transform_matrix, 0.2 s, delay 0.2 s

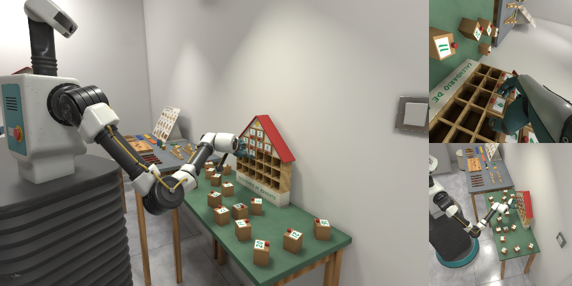R 613 -404 190, 78 -44 -44, 49 87 -1, 53, tips 15 13 124, 24 80 125, 5 81 126, -10 40 66, -22 39 60. Base. Camera -318 -856 506, 80 54 -24, 56 -83 -2
matrix: -0.386 0.490 0.782 0.613 0.209 0.872 -0.444 -0.404 -0.899 -0.008 -0.439 0.190; gripper: 0.053; thumb: 0.015 0.013 0.124; index: 0.024 0.080 0.125; middle: 0.005 0.081 0.126; ring: -0.010 0.040 0.066; little: -0.022 0.039 0.060
base: 0.000 0.000 0.000

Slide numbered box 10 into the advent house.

matrix: -0.462 0.639 0.615 0.638 0.536 0.753 -0.381 -0.323 -0.707 0.153 -0.690 0.157; middle: 0.006 0.081 0.125; little: -0.021 0.039 0.060
